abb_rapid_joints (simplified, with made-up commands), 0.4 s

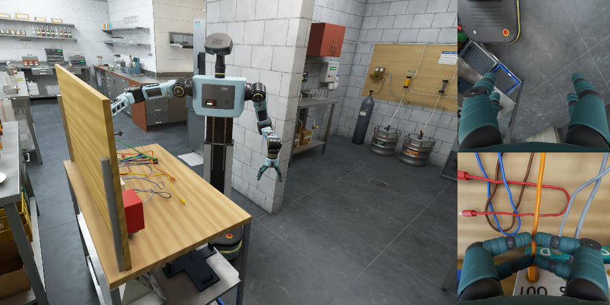R joints -15 80 3 81 83 -79 -51, 365 -581 953, -4 3 -100, 76 65 -1, 2, tips 19 -10 108, 19 8 108, -19 7 106, -19 -9 107. L joints -29 14 14 121 19 -95 -94, 272 338 835, 0 0 -100, 0 100 0, 112, tips 19 66 131, 19 -66 131, -19 -66 131, -19 66 131. Torso joints 812. Base. Camera 1600 129 1540, -92 -3 -39, -6 100 5
T_ROB_R: MoveAbsJ [-14.8,79.9,3.2,80.8,83.2,-79.1,-51.0], v10, fine, tool0;
T_ROB_R: g_MoveTo 1.6;
T_ROB_R: Set_thumb [18.6,-9.8,108.0];
T_ROB_R: Set_index [18.6,8.1,107.7];
T_ROB_R: Set_middle [-18.6,7.4,106.4];
T_ROB_R: Set_ring [-18.6,-8.6,106.8];
T_ROB_L: MoveAbsJ [-28.9,14.2,13.7,121.5,18.8,-95.0,-94.0], v10, fine, tool0;
T_ROB_L: g_MoveTo 111.7;
T_ROB_L: Set_thumb [18.6,66.0,131.1];
T_ROB_L: Set_index [18.6,-66.1,131.1];
T_ROB_L: Set_middle [-18.6,-66.1,131.1];
T_ROB_L: Set_ring [-18.6,66.0,131.1];
Set_torso [811.6];
Set_base [0.0,0.0,0.0];

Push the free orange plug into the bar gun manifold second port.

T_ROB_R: MoveAbsJ [-16.3,80.1,4.5,81.5,83.4,-79.0,-50.6], v20, fine, tool0;
T_ROB_R: g_MoveTo 36.1;
T_ROB_R: Set_thumb [18.6,-26.7,110.5];
T_ROB_R: Set_index [18.6,26.9,110.0];
T_ROB_R: Set_middle [-18.6,26.7,110.3];
T_ROB_R: Set_ring [-18.6,-27.3,110.7];
T_ROB_L: MoveAbsJ [-28.7,14.2,13.6,121.5,18.7,-95.1,-93.8], v10, fine, tool0;
T_ROB_L: Set_thumb [18.6,66.1,131.0];
T_ROB_L: Set_ring [-18.6,66.1,131.0];
Set_base [-0.1,0.2,0.0];
